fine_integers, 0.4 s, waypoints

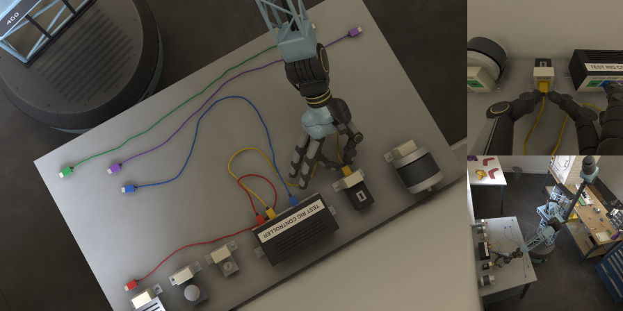R 939 253 55, 78 -28 -56, -34 -94 0, 10, tips 0 -18 175, 30 115 165, 0 16 177, -30 118 163. Base. Camera 820 -11 1486, -6 6 -100, 72 70 0
93866,25290,5534,26000,-4594,13843,1037,0,-1777,17525,3034,11511,16468,0,1590,17716,-3034,11791,16255,0,0,0

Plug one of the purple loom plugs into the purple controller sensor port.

90525,26646,7464,26603,-3555,13750,2063,0,-2261,17580,3034,12494,15664,0,2090,17816,-3034,12359,15757,7,0,-2
